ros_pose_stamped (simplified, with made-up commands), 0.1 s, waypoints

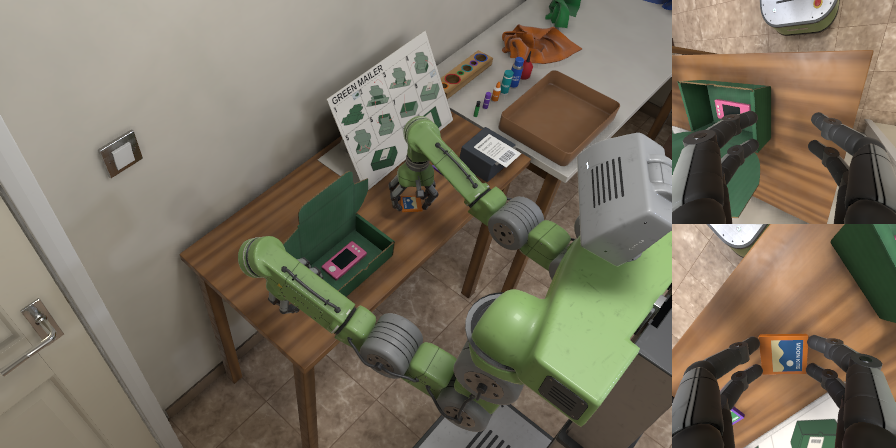R 571 -227 848, 0 0 -100, 68 74 0, 52, tips 18 -34 146, 18 34 146, -18 34 146, -18 -34 146. L 556 206 907, 0 -37 -93, 0 93 -37, 60, tips 18 38 147, 18 -38 147, -18 -38 147, -18 38 147. Base. Camera -48 728 2182, 42 -45 -79, -72 -69 0
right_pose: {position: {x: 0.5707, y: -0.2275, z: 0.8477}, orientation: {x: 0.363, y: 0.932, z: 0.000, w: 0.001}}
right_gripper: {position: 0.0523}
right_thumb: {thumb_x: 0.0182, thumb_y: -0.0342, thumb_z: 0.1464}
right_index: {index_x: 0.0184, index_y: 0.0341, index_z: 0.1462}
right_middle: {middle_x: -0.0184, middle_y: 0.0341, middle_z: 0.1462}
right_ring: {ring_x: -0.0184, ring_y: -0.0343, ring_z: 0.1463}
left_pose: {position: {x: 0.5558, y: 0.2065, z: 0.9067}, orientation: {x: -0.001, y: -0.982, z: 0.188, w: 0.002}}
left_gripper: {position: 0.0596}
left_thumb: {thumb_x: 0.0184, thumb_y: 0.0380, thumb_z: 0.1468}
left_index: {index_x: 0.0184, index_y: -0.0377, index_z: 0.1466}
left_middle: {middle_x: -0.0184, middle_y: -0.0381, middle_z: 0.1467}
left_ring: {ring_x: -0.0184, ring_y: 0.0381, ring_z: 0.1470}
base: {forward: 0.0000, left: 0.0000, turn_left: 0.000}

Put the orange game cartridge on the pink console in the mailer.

right_pose: {position: {x: 0.5682, y: -0.1938, z: 0.8753}, orientation: {x: 0.260, y: 0.966, z: 0.000, w: 0.002}}
right_gripper: {position: 0.0380}
right_thumb: {thumb_x: 0.0182, thumb_y: -0.0306, thumb_z: 0.1459}
right_index: {index_x: 0.0184, index_y: 0.0284, index_z: 0.1454}
right_middle: {middle_x: -0.0184, middle_y: 0.0297, middle_z: 0.1455}
right_ring: {ring_x: -0.0184, ring_y: -0.0286, ring_z: 0.1456}
left_pose: {position: {x: 0.5554, y: 0.2074, z: 0.9068}, orientation: {x: 0.006, y: -0.982, z: 0.190, w: 0.006}}
left_gripper: {position: 0.0595}
left_index: {index_x: 0.0184, index_y: -0.0377, index_z: 0.1467}
left_middle: {middle_x: -0.0184, middle_y: -0.0384, middle_z: 0.1467}
left_ring: {ring_x: -0.0184, ring_y: 0.0384, ring_z: 0.1470}
base: {forward: 0.0001, left: -0.0002, turn_left: 0.000}
